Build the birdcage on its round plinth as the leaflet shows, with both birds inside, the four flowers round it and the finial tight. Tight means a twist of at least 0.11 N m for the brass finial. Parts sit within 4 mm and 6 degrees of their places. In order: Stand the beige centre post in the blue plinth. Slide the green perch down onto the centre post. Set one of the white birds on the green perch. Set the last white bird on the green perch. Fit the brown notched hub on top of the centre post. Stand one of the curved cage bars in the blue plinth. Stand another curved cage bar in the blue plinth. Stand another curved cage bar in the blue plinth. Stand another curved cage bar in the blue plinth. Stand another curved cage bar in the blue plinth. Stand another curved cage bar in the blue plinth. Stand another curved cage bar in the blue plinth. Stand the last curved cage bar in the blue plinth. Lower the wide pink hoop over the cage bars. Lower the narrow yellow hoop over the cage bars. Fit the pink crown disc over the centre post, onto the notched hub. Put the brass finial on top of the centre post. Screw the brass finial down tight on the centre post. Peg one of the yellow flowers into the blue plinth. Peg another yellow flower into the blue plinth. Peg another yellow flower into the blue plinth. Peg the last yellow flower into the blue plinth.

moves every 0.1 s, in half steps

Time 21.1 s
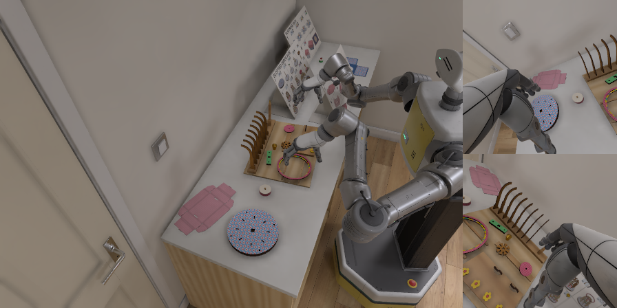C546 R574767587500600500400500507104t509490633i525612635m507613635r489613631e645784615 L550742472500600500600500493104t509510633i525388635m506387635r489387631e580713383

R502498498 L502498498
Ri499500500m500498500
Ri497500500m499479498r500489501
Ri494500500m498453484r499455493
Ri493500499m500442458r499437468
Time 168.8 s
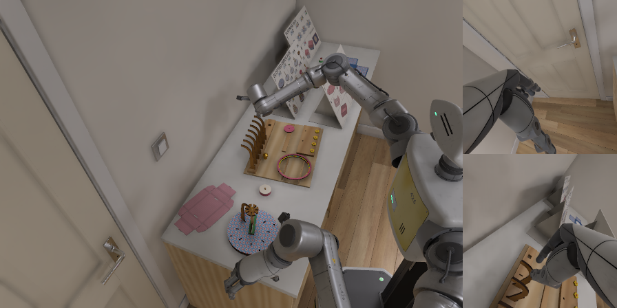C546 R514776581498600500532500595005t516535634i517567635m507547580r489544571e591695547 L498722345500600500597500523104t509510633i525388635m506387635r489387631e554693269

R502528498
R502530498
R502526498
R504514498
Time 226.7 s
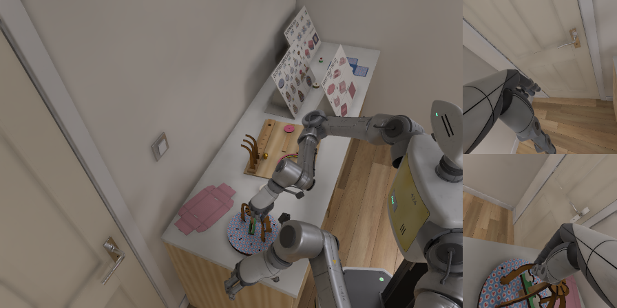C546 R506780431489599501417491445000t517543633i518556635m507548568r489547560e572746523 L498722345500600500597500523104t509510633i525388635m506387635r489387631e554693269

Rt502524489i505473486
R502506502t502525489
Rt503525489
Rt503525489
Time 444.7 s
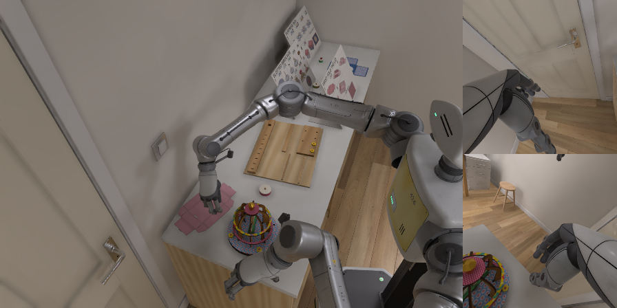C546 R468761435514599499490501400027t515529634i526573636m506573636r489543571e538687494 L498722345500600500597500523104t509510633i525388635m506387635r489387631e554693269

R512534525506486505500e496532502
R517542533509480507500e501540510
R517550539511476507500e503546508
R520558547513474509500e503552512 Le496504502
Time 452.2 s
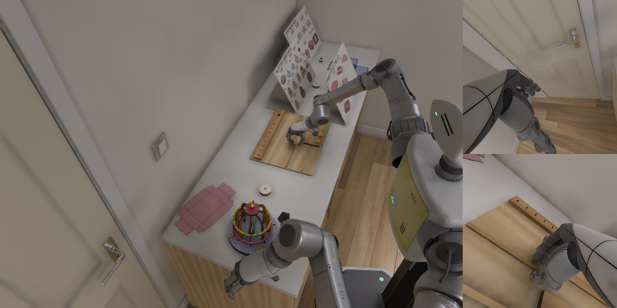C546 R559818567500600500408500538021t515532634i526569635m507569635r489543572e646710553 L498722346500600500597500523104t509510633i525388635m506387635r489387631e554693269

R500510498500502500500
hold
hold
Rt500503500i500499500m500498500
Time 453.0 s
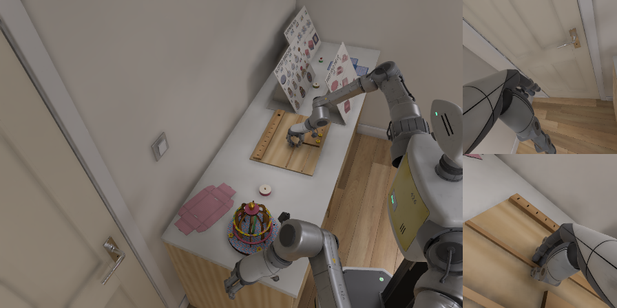C546 R559819567500600500408500539009t517538634i526565635m507563636r489543572e647712553 L498722345500600500597500523104t509510633i525388635m506387635r489387631e554693269

Ri500495500m500495500
Rt501504500i500495500m500494500
Rt500500499i500495500m500499500
Rt501510496i499496498m499495497r500500499
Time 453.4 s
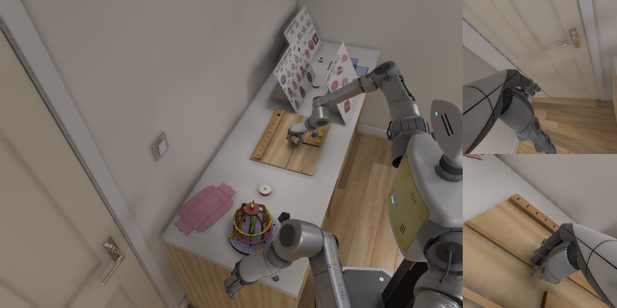C546 R558819567500600500408500539005t517540635i526560636m507561636r489543572e646712553 L498722345500600500597500523104t509510633i525388635m506387635r489387631e554693269

Rt502521492i498492496m499490494r500500497
Rt503528488i497488494m499486492
Rt502524490i497489495m499488493r500500497
R504504496t501515493i498493497m499492496r500500497
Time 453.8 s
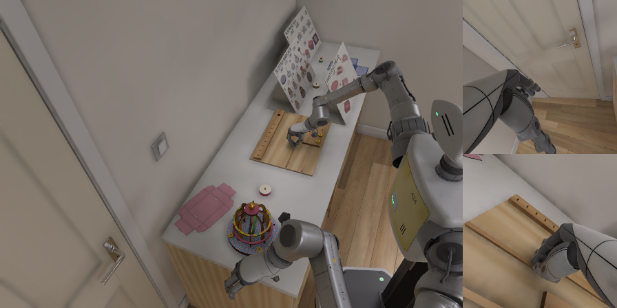C546 R558819567500600500408500539000t518548632i525557634m507558634r489543569e646711553 L498722345500600500597500523104t509510633i525388635m506387635r489387631e554693269

R499504486500498500500t501516493r500500497
R494504478t501517492i499492497m499491495r500500497
R490504471498498500500t501518492m499490495r500501497
R489504467498498500500t502519491r500501497
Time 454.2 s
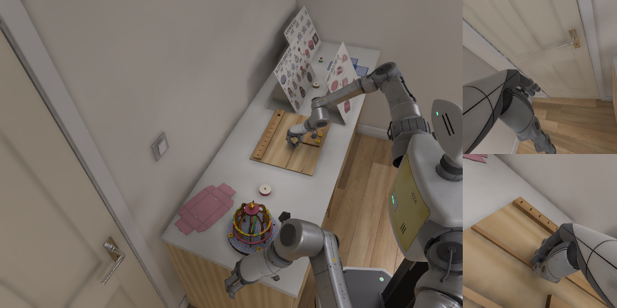C546 R557818563500600500407500538000t518548632i525557634m507558634r489544564e647713552 L498722346500600500597500523104t509510633i525388635m506387635r489387631e554693269

R487504467500496500500t502520490i498491496m499490495r500501497
R487504467t502521490m499489495
R487504469498498500500t502521490r500501498
R490504473498498500500t502520490i498492497m500490495
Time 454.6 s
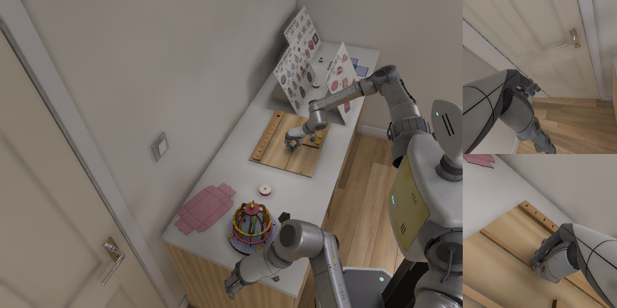C546 R554818558501600500407500536000t518547632i525556634m506557634r489545561e647716552 L498722345500600500597500523104t509510633i525388635m506387635r489387631e554693269

Rt500512494i499498498m500496497r500500502
R497504490t498495500i500508501m501507500r500499506
Rt497483502i501513501m500514501r500497508
Rt497480503i501514502m501516503r500498507
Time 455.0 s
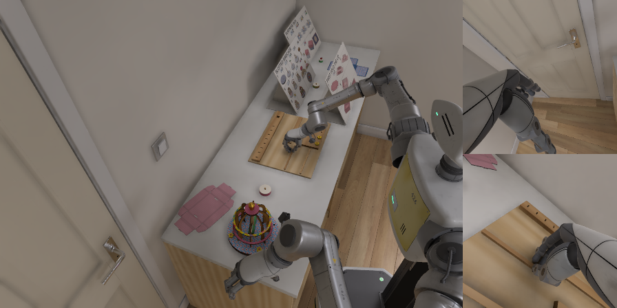C546 R553819556501600500407501536011t517539633i526566634m507567634r489543568e646717552 L498722345500600500597500523104t509510633i525388635m506387635r489387631e554693269

Rt496479503m500510502r500500505
Rt499492501i500504501
R504496498t500499500
R504494498t500503500
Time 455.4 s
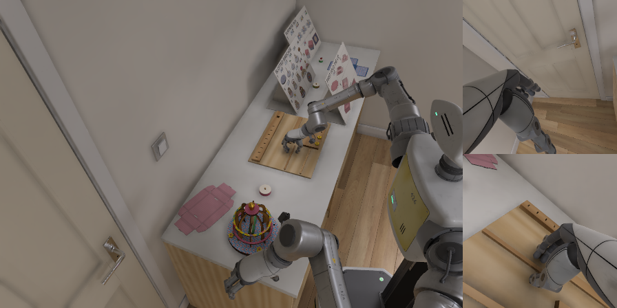C546 R554819556501600500407501536030t515527635i526572636m507573636r489544571e647717552 L498722345500600500597500523104t509510633i525388635m506387635r489387631e554693269

R506482500
R514470505500500502500
R540466521502500504500
R567470535502500504500
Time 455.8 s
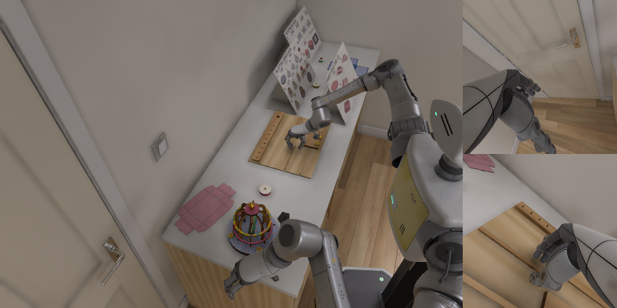C546 R559814560499600501407498536028t515529635i526572636m507573636r489544572e649709552 L498722346500600500597500523104t509510633i525388635m506387635r489387631e554693269

R584480545500500504500
R590488551500500504500
R588494549502500504500
R582498543502500504500
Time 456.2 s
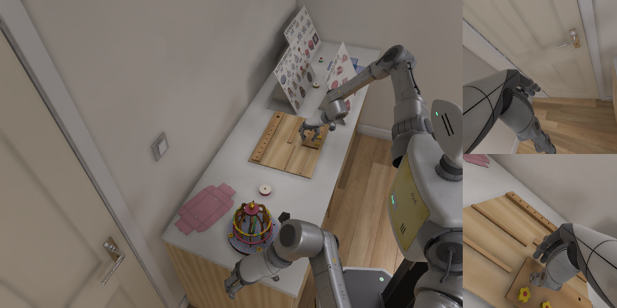C546 R578811571495600502407495535028t515529635i526572636m507573636r489544572e652693552 L498722345500600500597500523104t509510633i525388635m506387635r489387631e554693269

R569498536
R557498529500500502500
R542500523
R529500516
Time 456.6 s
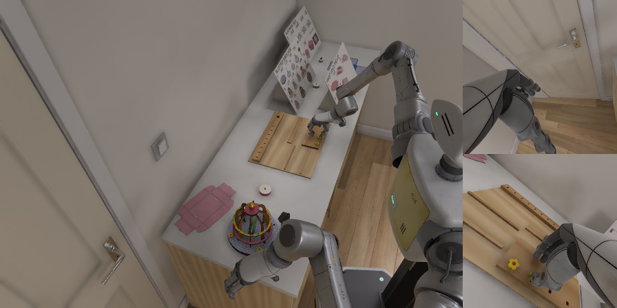C546 R589812577494600502407494535028t515529635i526572636m507573636r489544572e651688551 L498722345500600500597500523104t509510633i525388635m506387635r489387631e554693269

R517498507502500500500
hold
hold
hold
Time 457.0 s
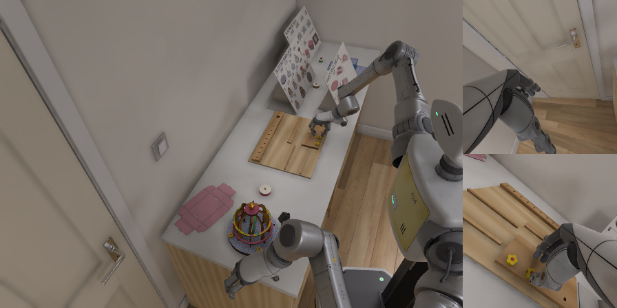C546 R590812578494600502407493535028t515529635i526572636m507573636r489544572e652688551 L498722345500600500597500523104t509510633i525388635m506387635r489387631e554693269

R494498495500510498500
R487498491498520496500
R481496488498526496500
R477496488498532494500e595588480
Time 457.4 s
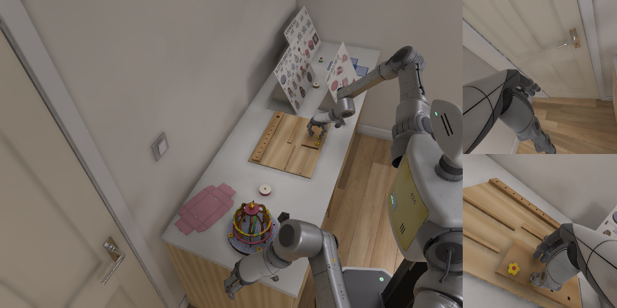C546 R586812576498600501413497550028t515529635i526572636m507573636r489544572e660694550 L498722346500600500597500523104t509510633i525388635m506387635r489387631e554693269

R479494488496534494500e578602476
R477494490496534494500e545592480
R473496490498536494500e519578486
R471496488498536494500
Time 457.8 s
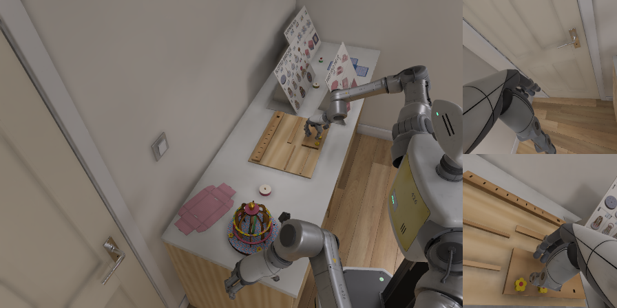C546 R581811574502600498430503571028t515529635i526572636m507573636r489544572e672713545 L498722345500600500597500523104t509510633i525388635m506387635r489387631e554693269

R473496488496536494500
R475496488496536494500
R477498488496536496500
R475498486494536497500
